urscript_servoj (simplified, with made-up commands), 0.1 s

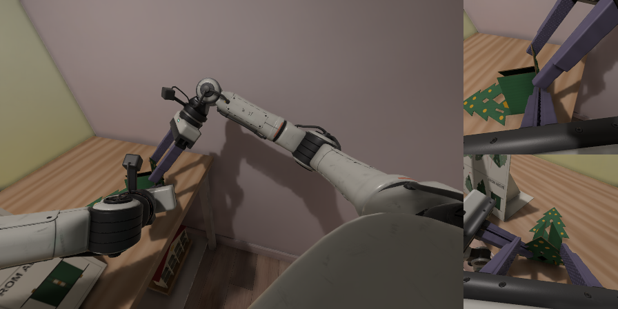R joints 63 38 -46 83 -82 80 -35, 557 -101 118, 10 71 -70, 96 -26 -13, 84. L joints 103 8 -115 109 -143 63 103, 526 -84 67, 72 -31 -62, -39 -92 0, 2. Torso joints 271. Base. Camera 138 -53 452, 62 -48 -62, -61 -79 0
right: servoj([1.1075, 0.6596, -0.8104, 1.4532, -1.4286, 1.3969, -0.6183])
right: rq_move(87)
left: servoj([1.7974, 0.1378, -2.0087, 1.9079, -2.4999, 1.0933, 1.7921])
left: rq_move(250)
set_torso([0.271])
set_base([0.000, 0.000, 0.0000])

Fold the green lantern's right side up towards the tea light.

left: rq_move(255)
set_base([0.000, 0.000, -0.0005])
